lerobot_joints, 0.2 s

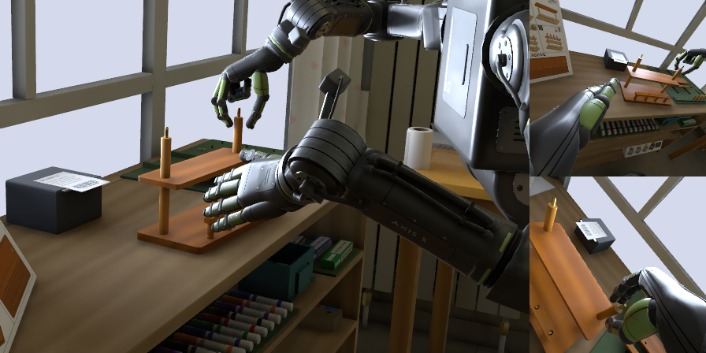R joints 79 75 -79 135 53 -74 65, 420 -265 168, 5 -1 -100, 100 -1 5, 23, tips 14 27 124, 23 64 125, 6 67 125, -10 40 58, -22 41 52. L joints -5 51 11 122 103 -72 21, 334 200 159, -34 -75 -57, -93 37 7, 28, tips 56 -104 74, 26 -141 100, 4 -153 102, -18 -145 97, -40 -123 85. Torso joints 384. Base. Camera 372 1246 469, 0 -97 -26, -100 -1 6
{"right_j1.pos": 79.4, "right_j2.pos": 74.5, "right_j3.pos": -79.3, "right_j4.pos": 134.9, "right_j5.pos": 52.6, "right_j6.pos": -74.0, "right_j7.pos": 64.7, "right_grip.pos": 24, "right_thumb_x.pos": 14.4, "right_thumb_y.pos": 27.5, "right_thumb_z.pos": 123.9, "right_index_x.pos": 23.5, "right_index_y.pos": 64.2, "right_index_z.pos": 124.6, "right_middle_x.pos": 5.7, "right_middle_y.pos": 66.8, "right_middle_z.pos": 125.4, "right_ring_x.pos": -9.7, "right_ring_y.pos": 40.5, "right_ring_z.pos": 58.4, "right_little_x.pos": -21.8, "right_little_y.pos": 41.0, "right_little_z.pos": 52.3, "left_j1.pos": -5.4, "left_j2.pos": 51.1, "left_j3.pos": 11.1, "left_j4.pos": 121.7, "left_j5.pos": 102.9, "left_j6.pos": -71.7, "left_j7.pos": 20.7, "left_grip.pos": 29, "left_thumb_x.pos": 55.5, "left_thumb_y.pos": -103.9, "left_thumb_z.pos": 74.4, "left_index_x.pos": 26.4, "left_index_y.pos": -141.2, "left_index_z.pos": 100.0, "left_middle_x.pos": 4.1, "left_middle_y.pos": -153.0, "left_middle_z.pos": 102.2, "left_ring_x.pos": -17.8, "left_ring_y.pos": -145.4, "left_ring_z.pos": 97.3, "left_little_x.pos": -40.0, "left_little_y.pos": -123.2, "left_little_z.pos": 84.8, "t1.pos": 384.1, "forward.pos": 0.0, "left.pos": 0.0, "turn_left.pos": 0.0}

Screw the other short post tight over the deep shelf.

{"right_j1.pos": 78.5, "right_j2.pos": 80.5, "right_j3.pos": -78.5, "right_j4.pos": 129.5, "right_j5.pos": 68.0, "right_j6.pos": -56.4, "right_j7.pos": 33.4, "right_grip.pos": 26, "right_thumb_x.pos": 14.8, "right_thumb_y.pos": 27.1, "right_thumb_z.pos": 124.8, "right_index_x.pos": 23.5, "right_index_y.pos": 66.5, "right_index_z.pos": 125.7, "right_middle_x.pos": 6.7, "right_middle_y.pos": 66.8, "right_middle_z.pos": 125.4, "right_ring_x.pos": -9.8, "right_ring_y.pos": 40.4, "right_ring_z.pos": 62.3, "right_little_x.pos": -20.8, "right_little_y.pos": 39.0, "right_little_z.pos": 58.3, "left_j1.pos": -5.3, "left_j2.pos": 51.1, "left_j3.pos": 11.0, "left_j4.pos": 121.6, "left_j5.pos": 102.8, "left_j6.pos": -71.7, "left_j7.pos": 20.7, "left_grip.pos": 29, "left_thumb_x.pos": 55.7, "left_thumb_y.pos": -103.8, "left_thumb_z.pos": 75.0, "left_index_x.pos": 26.6, "left_index_y.pos": -143.7, "left_index_z.pos": 96.2, "left_middle_x.pos": 4.2, "left_middle_y.pos": -152.5, "left_middle_z.pos": 102.7, "left_ring_x.pos": -17.7, "left_ring_y.pos": -145.3, "left_ring_z.pos": 97.4, "left_little_x.pos": -40.0, "left_little_y.pos": -123.6, "left_little_z.pos": 84.0, "t1.pos": 384.1, "forward.pos": 0.0, "left.pos": 0.0, "turn_left.pos": 0.0}
